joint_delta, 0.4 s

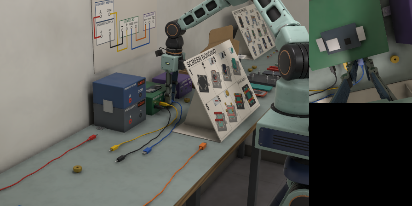R joints 49 56 42 84 -41 53 3, 575 -224 49, 6 1 -100, -1 -100 -1, 20. Torso joints 395. Base. Camera -245 1341 659, 47 -82 -34, -87 -50 0

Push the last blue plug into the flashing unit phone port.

R502493503502504505498510 B500500500
